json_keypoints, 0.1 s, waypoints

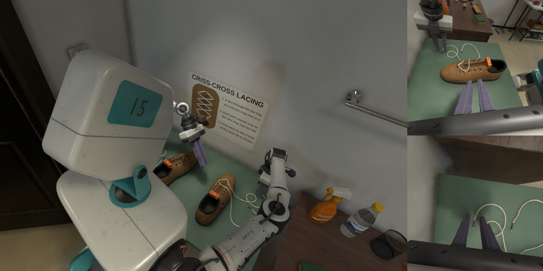R 626 -160 19, 0 0 -100, -98 -19 0, 26. L 448 76 161, -9 -67 -73, -94 -18 29, 15. Base. Camera -52 -315 924, 56 46 -68, 70 -71 9
{"right": {"points": [625.9, -159.6, 138.8, 648.2, -155.7, 18.7, 603.5, -164.5, 18.8]}, "left": {"points": [458.8, 156.2, 249.4, 431.2, 72.4, 166.2, 463.9, 78.8, 156.2]}, "base": [0.0, 0.0, 0.000]}

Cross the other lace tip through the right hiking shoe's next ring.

{"right": {"points": [627.6, -160.4, 132.7, 649.8, -156.4, 12.7, 605.1, -164.8, 12.7]}, "left": {"points": [458.3, 155.9, 248.8, 431.0, 72.3, 165.3, 463.8, 78.5, 155.6]}, "base": [0.0, 0.0, 0.001]}
